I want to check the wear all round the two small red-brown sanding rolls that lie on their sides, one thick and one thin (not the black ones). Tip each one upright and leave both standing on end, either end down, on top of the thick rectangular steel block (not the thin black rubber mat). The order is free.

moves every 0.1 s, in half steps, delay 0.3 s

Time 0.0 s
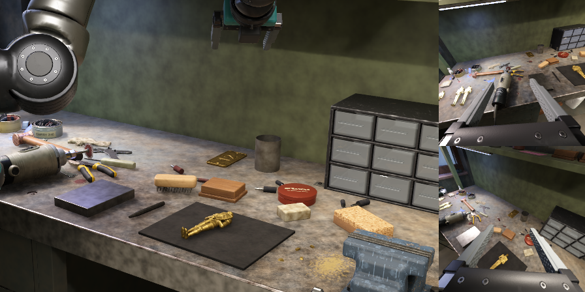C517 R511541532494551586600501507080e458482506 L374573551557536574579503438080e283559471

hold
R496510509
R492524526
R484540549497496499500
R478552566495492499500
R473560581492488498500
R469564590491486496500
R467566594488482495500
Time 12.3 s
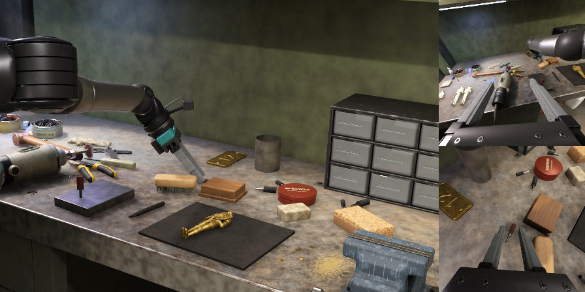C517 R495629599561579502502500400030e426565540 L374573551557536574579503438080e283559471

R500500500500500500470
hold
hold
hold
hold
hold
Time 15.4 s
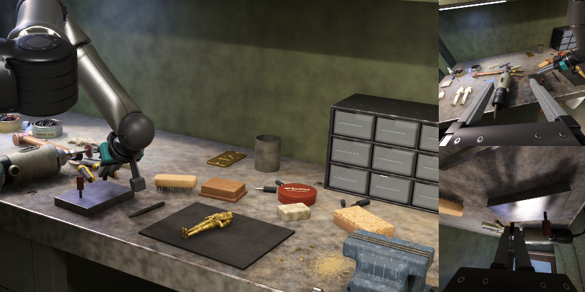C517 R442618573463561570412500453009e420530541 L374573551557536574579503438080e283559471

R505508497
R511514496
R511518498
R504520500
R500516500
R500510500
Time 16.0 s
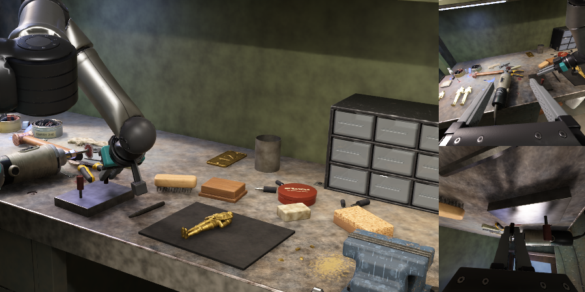C517 R443620573463561570412500453009e422532542 L374573551557536574579503438080e283559471

hold
hold
R500508500497500499520
hold
R500506500
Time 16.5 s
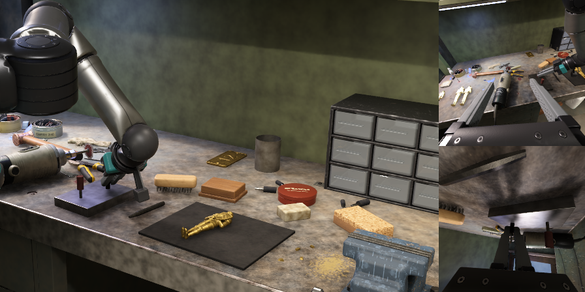C517 R443622573462560571412500453009e423535542 L374573551557536574579503438080e283559471

hold
R501496497
R506486494
R511470487
R525452479
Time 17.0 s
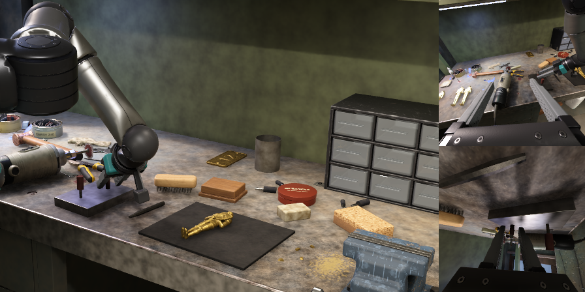C517 R444623573463561570412500453029e423536542 L374573551557536574579503438080e283559471

R540438477497500499505
R560434479491500496500
R576438483483500491529
R592448488480500489500
R597460496480500489535
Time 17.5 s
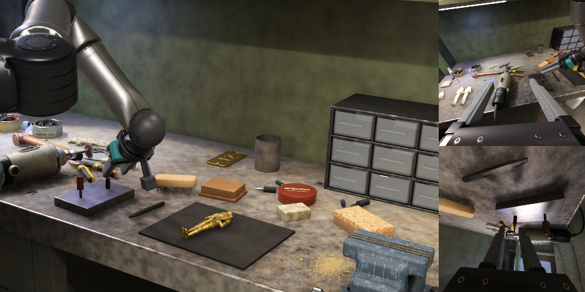C517 R449614569463562569412500453033e425529542 L374573551557536574579503438080e283559471

R593476501482500490500
R581488504485500490519
R560496504490500494500
R539500503
R519500501
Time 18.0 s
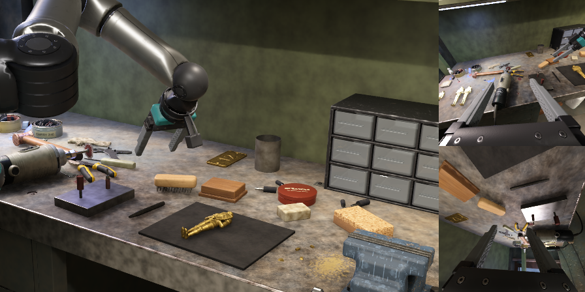C517 R472601566469575558412500453070e433521541 L374573551557536574579503438080e283559471

R505500501
hold
hold
hold
hold
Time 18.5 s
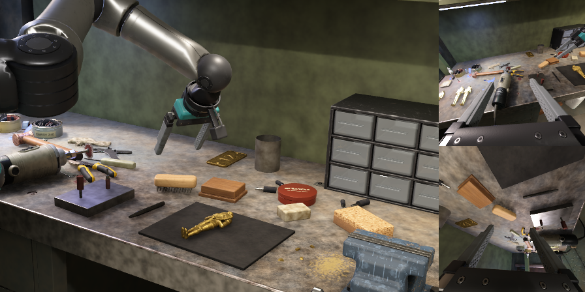C517 R481601567471579554412500453080e439522541 L374573551557536574579503438080e283559471

hold
hold
hold
hold
hold
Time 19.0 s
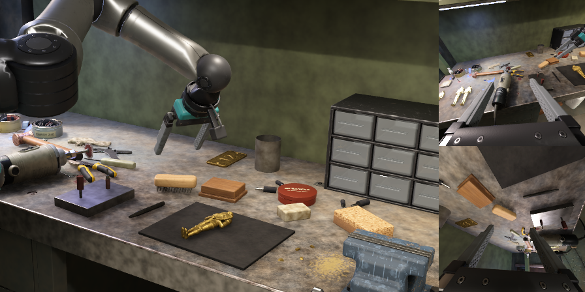C517 R481601567471579554412500453080e439522541 L374573551557536574579503438080e283559471

hold
hold
hold
hold
hold
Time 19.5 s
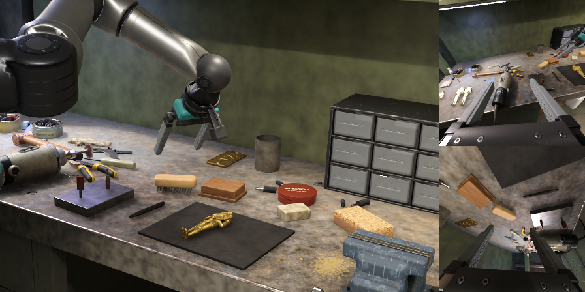C517 R481601567471579554412500453080e439522541 L374573551557536574579503438080e283559471

done
